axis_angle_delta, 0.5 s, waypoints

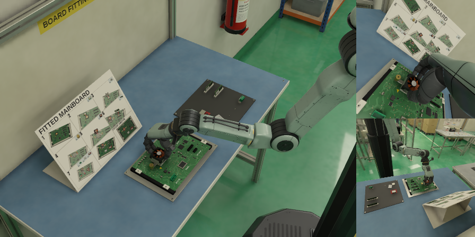R 699 29 76, 1 1 -100, 91 -41 0, 49, tips 19 21 148, 31 89 150, 8 89 150, -13 52 68. Camera 454 1084 1387, 11 -69 -72, -99 -16 1

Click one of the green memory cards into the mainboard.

position: 0.0 0.0 -0.1; rotation: -0.01 1.00 -0.01 0.1; gripper: 6.0; thumb: 0.1 -0.5 0.1; index: 0.0 0.7 0.0; middle: 0.1 0.7 0.0; ring: 0.0 -0.4 1.0
